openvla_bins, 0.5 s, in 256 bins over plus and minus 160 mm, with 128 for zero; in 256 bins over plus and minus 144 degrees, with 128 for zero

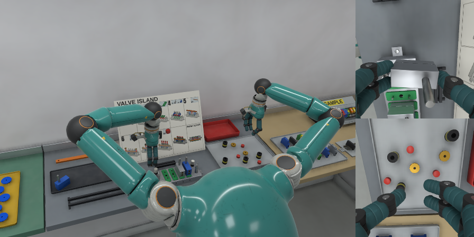R 349 56 1414, -7 82 57, -36 -55 75, 22, tips 0 -20 145, 12 19 146, -12 19 147. L -116 164 1267, -8 82 56, -23 -57 79, 51, tips 0 34 145, 12 -34 146, -12 -34 146. Base. Camera 982, 7 -82 -57

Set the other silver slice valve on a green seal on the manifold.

128 128 128 128 128 128 45 128 128 128 128 128 128 128 128 128 199 149 139 129 123 125 74 128 128 128 128 128 128 128 128 128 128 128 128
